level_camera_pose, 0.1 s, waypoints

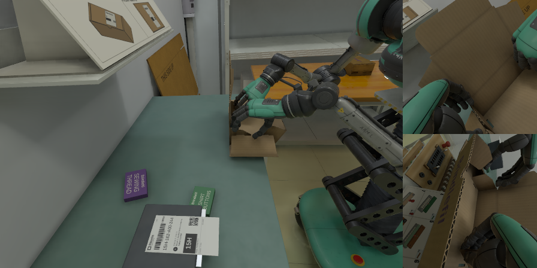R 130 380 727, -52 81 27, -48 -1 -88, 0, tips 10 39 123, 22 51 126, 4 51 125, -12 51 120, -28 49 109. L 111 335 537, -36 91 19, 81 41 -41, 42, tips 15 -19 125, 21 -76 126, 4 -76 126, -12 -76 122, -27 -78 110. Base. Camera 1201, -4 54 84, 100 7 0
R533595432448581527452499412000t500500500i500500500m500500500r500500500l500500500 L528584384464591519581541459042t500500500i500500500m500500500r500500500l500500500 B500500500

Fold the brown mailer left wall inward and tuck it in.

R533599432451583527452501412000t511534482i497479490m500490495r500499500l501499499 L530574379465592519582540459044t501501500
